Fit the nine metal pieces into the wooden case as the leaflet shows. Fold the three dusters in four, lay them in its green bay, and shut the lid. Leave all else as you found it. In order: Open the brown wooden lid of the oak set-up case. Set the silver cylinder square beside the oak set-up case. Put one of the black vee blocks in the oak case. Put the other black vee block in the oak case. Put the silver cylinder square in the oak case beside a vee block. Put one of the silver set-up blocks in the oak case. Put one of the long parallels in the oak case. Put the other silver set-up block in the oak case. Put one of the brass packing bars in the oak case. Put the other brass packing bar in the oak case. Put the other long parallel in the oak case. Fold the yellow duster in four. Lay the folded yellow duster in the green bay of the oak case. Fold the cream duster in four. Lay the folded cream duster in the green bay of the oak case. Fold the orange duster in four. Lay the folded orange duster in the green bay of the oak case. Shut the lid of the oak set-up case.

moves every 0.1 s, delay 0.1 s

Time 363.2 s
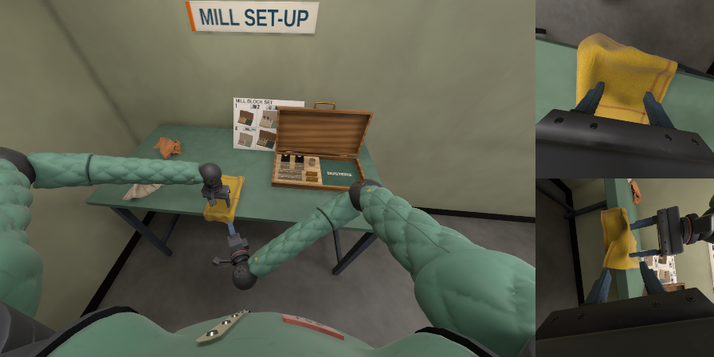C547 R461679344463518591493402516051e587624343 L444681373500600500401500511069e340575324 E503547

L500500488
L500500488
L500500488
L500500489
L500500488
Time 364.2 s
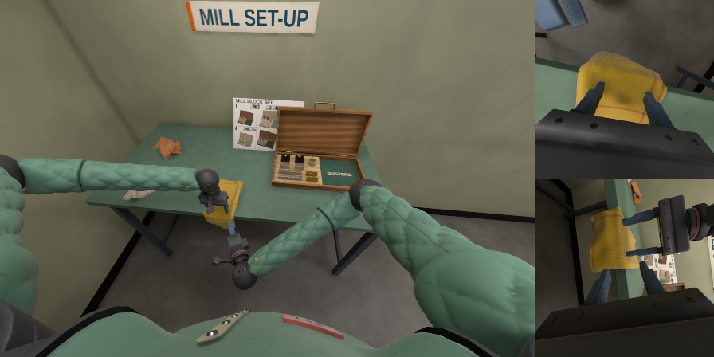C547 R461679344463518591493402516051e587624344 L443681365500600500401500510069e337576321 E503547

hold
hold
hold
hold
hold
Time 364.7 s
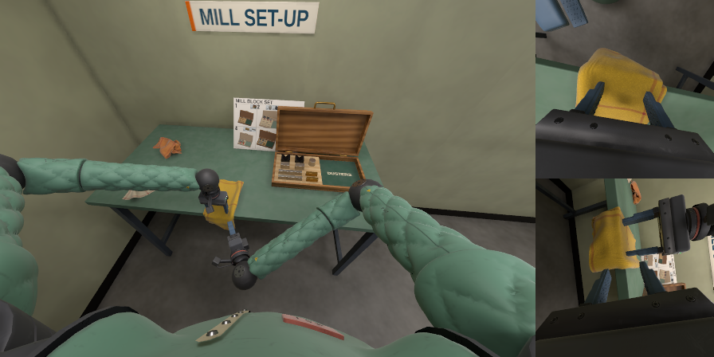C547 R461679344463518591493402516051e587624343 L443681365500600500401500510069e337576320 E503547

hold
hold
hold
hold
hold
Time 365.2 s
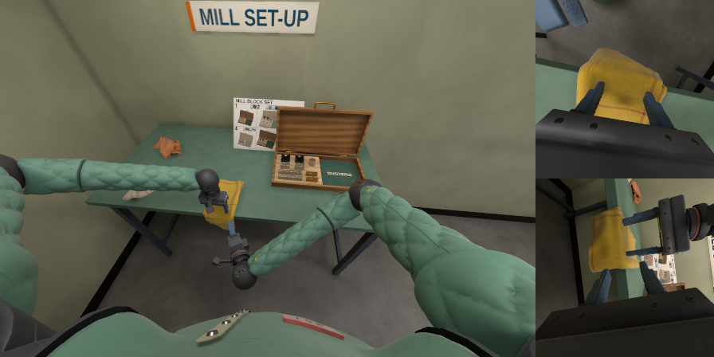C547 R461679344463518591493402516051e587624343 L443681365500600500401500510069e337576320 E503547

R501499499501500500540
R501499499501500500540
R501498499500500500540
R500498499500500500540
R500498499500500500525
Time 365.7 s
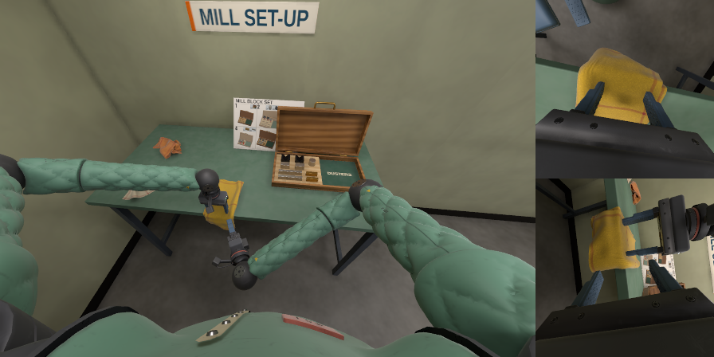C547 R461679344463517591493402516090e587624343 L443681365500600500401500510069e337576320 E503547

R501499499
hold
hold
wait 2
R498502499501500501496
R496505499501501501488
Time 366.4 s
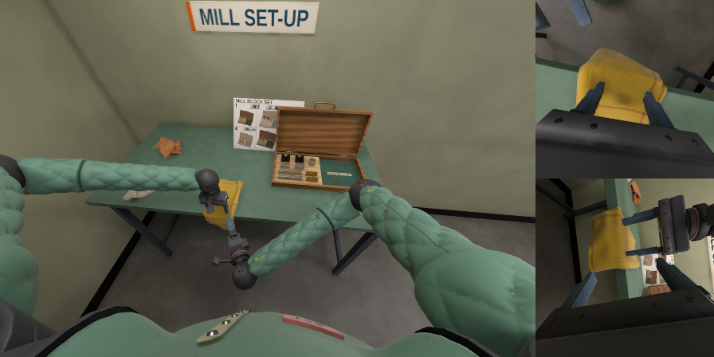C547 R461679344463517591493402516105e587624343 L443681365500600500401500510069e337576320 E503547

R493510499502502501500
R491513499502503501489e489520488
R488518499503504501500
R487520499504504501489
R485521499504504502500e483528481
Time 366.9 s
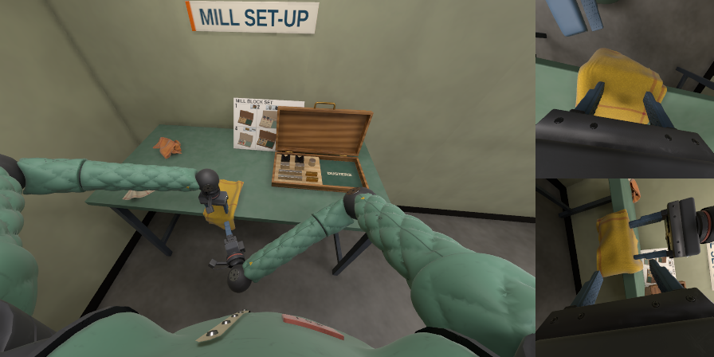C547 R457685345467514593495401513082e582632339 L443682365500600500401500510069e337576320 E503547

R485522499504504502493e487534474
R488519499503504501500e488528477
R490516499503503501496e485519485
R493511499502502501500e486510493
R495509498502502500500
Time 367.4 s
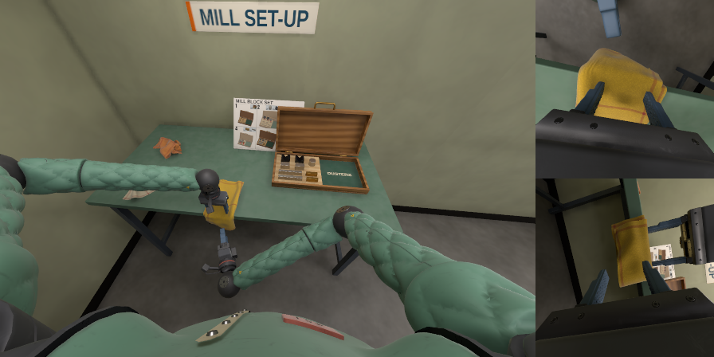C547 R450696345473507596499400507060e575645329 L444682365500600500401500510069e337576321 E503547

R498503499501501500500
hold
hold
hold
hold
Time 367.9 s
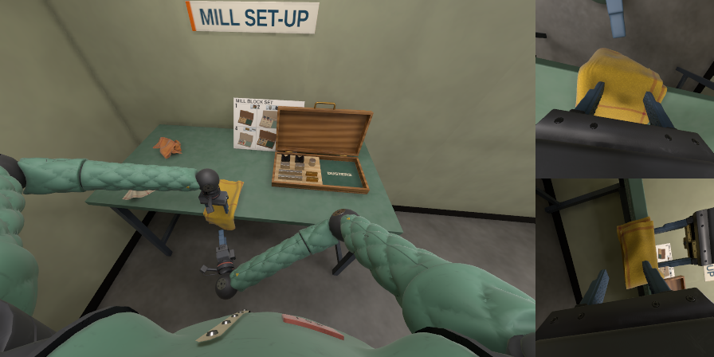C547 R448698345475505597499400505060e572647328 L444681365500600500401500510069e337576321 E503547

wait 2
L501500502
L502500506
L502500509
L502500510
L502500509
L502499509
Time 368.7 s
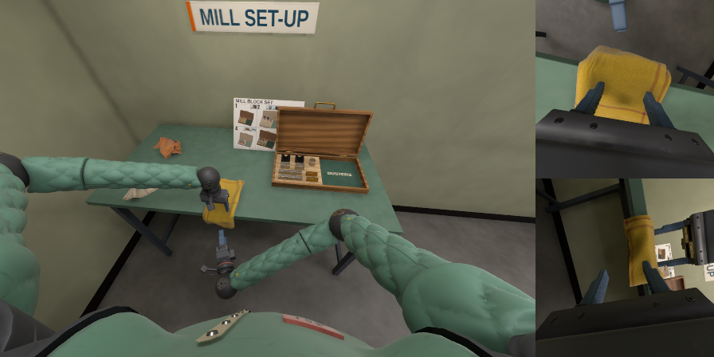C547 R448698345475505597499400505060e572647328 L444681368500600500401500510069e338576322 E503547

L502499509
L502499510
L502499509
L502499509
L502499509
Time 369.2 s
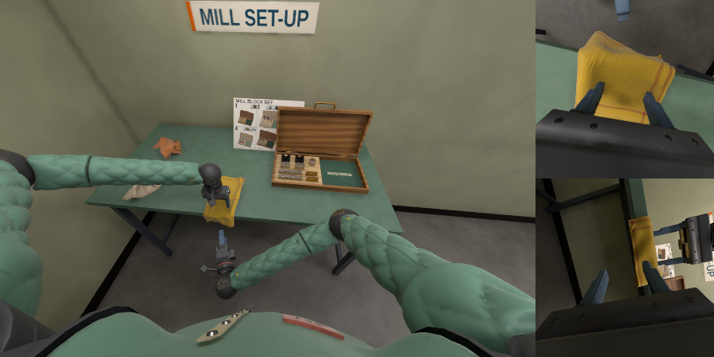C547 R448698345475505597499400505060e572647328 L444681373500600500401500510069e340576324 E503547

L502500509
L502500509
L502499508
L502500509
L502500509
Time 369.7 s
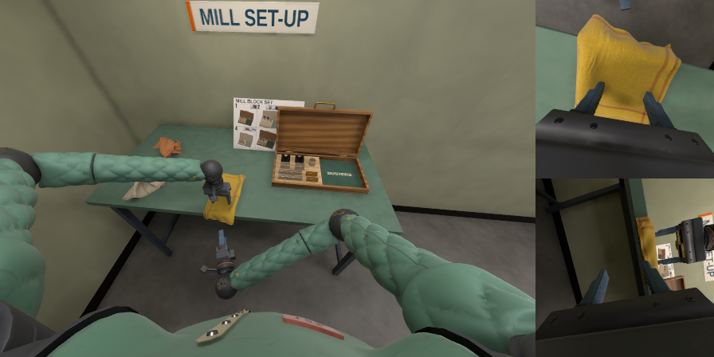C547 R448698345475505597499400505060e572647328 L445681378500600500401500510069e342577326 E503547

L503499509
L502500508
hold
L501499501
hold
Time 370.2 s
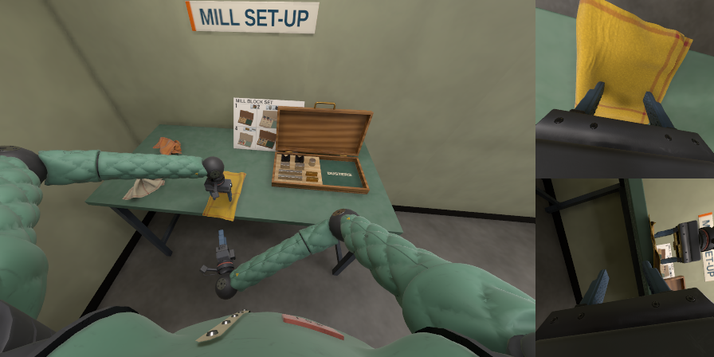C547 R448698345475505597499400505060e572647328 L445681382500600500401500510069e343577327 E503547

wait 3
L501500498500499500500
L501500497500497500500
L501499496500496500500
L500499495500496500500
L500500495500497500500
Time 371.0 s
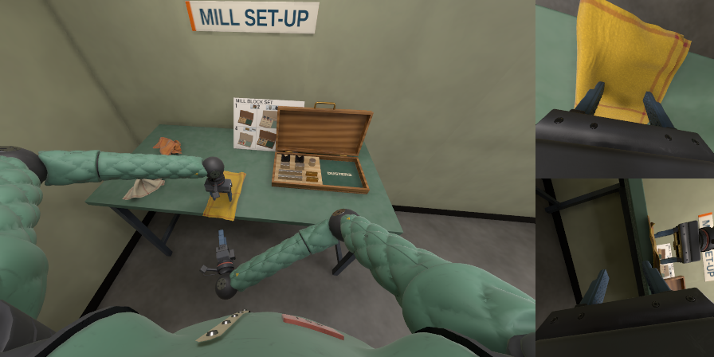C547 R448698345475505597499400505060e572647328 L445681382500600500400500507069e343577327 E503547

L501500496501497500500
hold
L501500498500499500500
hold
hold
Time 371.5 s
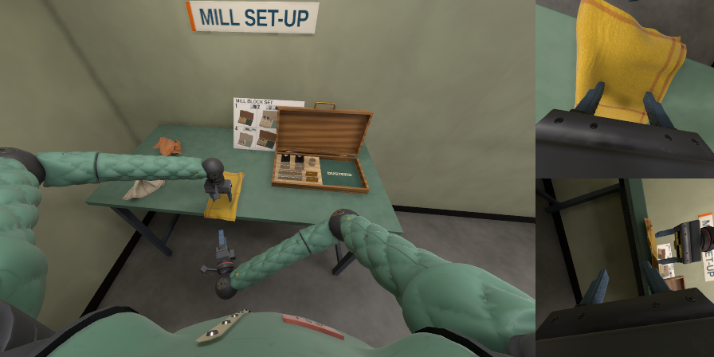C547 R448698345475505597499400505060e572647328 L445681381500600500400500503069e343578327 E503547

R502497499 L501494499
R503494499499499500497 L500487498
R506491500 L500477499
R508489500498498500500 L499469499500500500497
R510487501498497499500 L493463498
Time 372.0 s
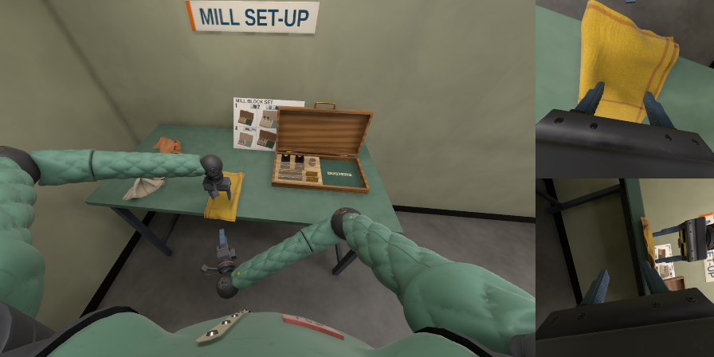C547 R450696345474506596499400506057e574646328 L445675381500600500400500503069e342576325 E503547

R511485501498497499500 L485461498e486481488
R511483501498497499500 L478461497e484480484
R511484501498497499496 L474462497500500500490e482482480
R511484501497497499500 L473463497e481483478
R511484501497497499500 L473465497500500500494
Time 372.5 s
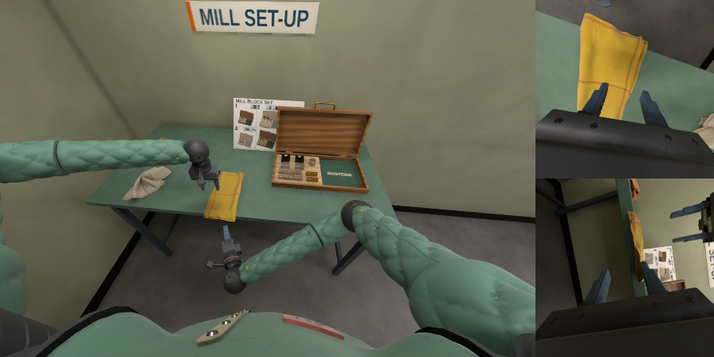C547 R455689346468511594496401511053e582640332 L435657380500600501400500503056e333566317 E503547

R512483501498497499500e515484509 L473464497
R512484501498498499497e513484509 L474465497499500500497
R511486501498498500500e512486507 L477468498
R509488500498498500500 L480473497
R506490500499498500500 L485479498
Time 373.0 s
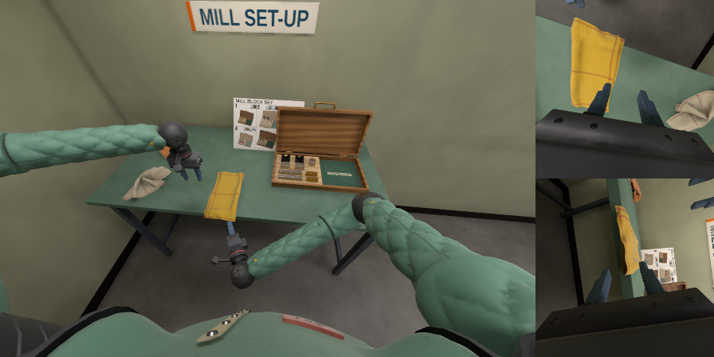C547 R460682347464516592494401515050e591633337 L421640379501600500400501503047e324559305 E503547

R505493500 L490485498
L496492499
R502498499500500500500 L499496499500500501497
R501498499
hold
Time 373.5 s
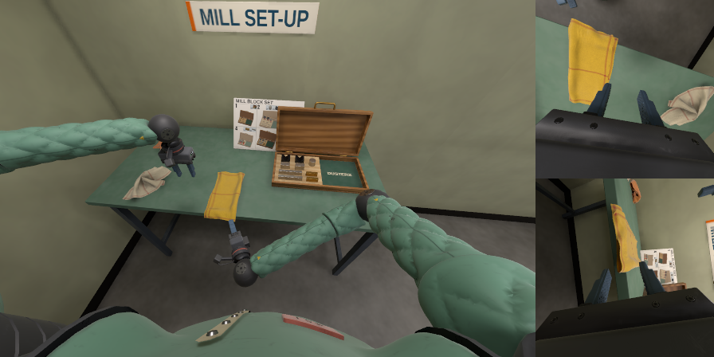C547 R462680347463517591494401516050e594630338 L417635379500600500400500503047e322557300 E503547

hold
hold
hold
hold
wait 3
L503500498501500499500
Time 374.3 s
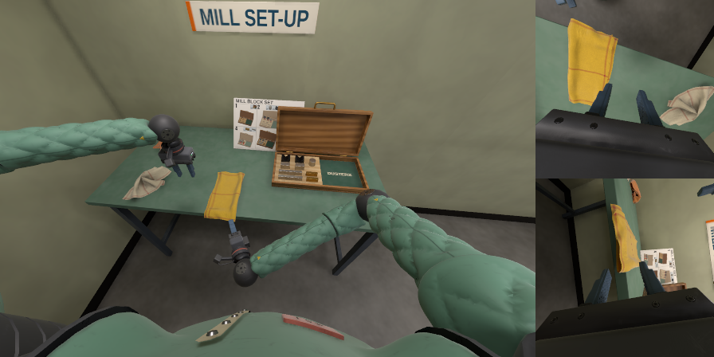C547 R462680347463517591494401516050e594630338 L417635379500600500400500503044e322557300 E503547

L505504496501500497500
L507508494500500495500
L510512492500500493500
L513515491500500491500e499504498
L516517489500499489500e499505497
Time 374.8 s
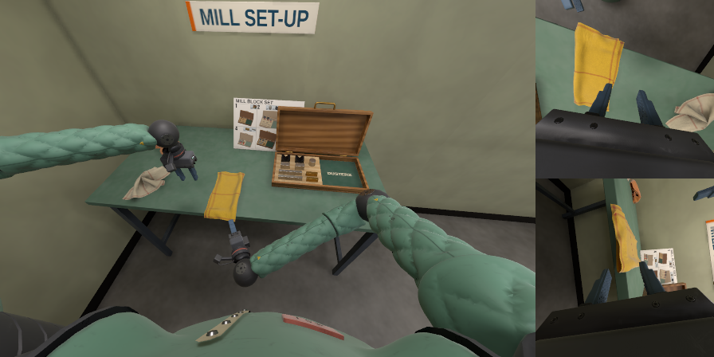C547 R462680347463517591494401516050e594630338 L421640377508600500400508503044e321558299 E503547

L518518487501499488500e498506495
L520520485501499486500e497508493
L521521483501498484500e496508491
L521520483501497483500e496509490
L522520481502495482500e496511488
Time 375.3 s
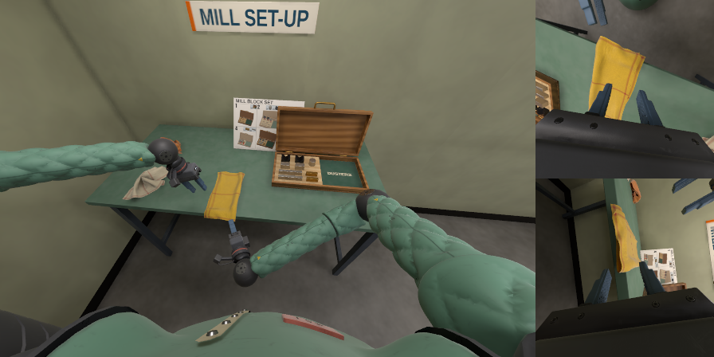C547 R462679347463517591494401516050e594630338 L430650370532595502405532501044e319561294 E503547

L522517482502494482500e495511487
L521516481503493481500e495509486
L519513482503492481500e494507485
L517511482504490481500e495507485
L513510484504488481500e495506485
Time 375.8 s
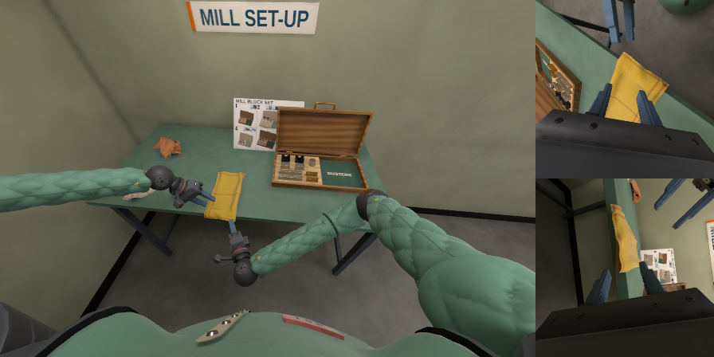C547 R462680347463517591494401516050e594630338 L440659361560579511421561492044e316565286 E503547

L510507485504487482500
L506504486504486483500
L503503487504486485500
L499502488504485486500
L495501489505483487500
